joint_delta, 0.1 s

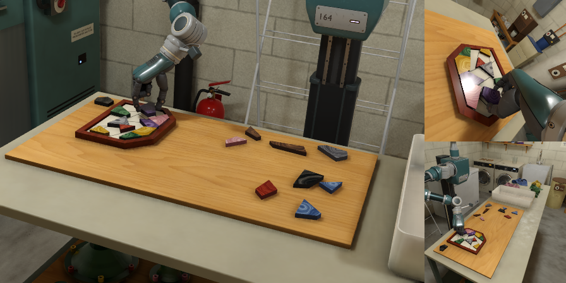R joints 82 91 -111 129 -150 72 -77, 387 -394 50, 0 -1 -100, 69 -73 1, 22, tips 14 22 124, 15 72 125, 6 44 68, -10 41 60, -22 41 55. Torso joints 743. Base. Camera 1687 277 656, -85 -32 -43, -38 92 7

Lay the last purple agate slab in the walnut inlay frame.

R492494495495490494511485t500505499i500495499m500500500r500500500l500500500 B500500500
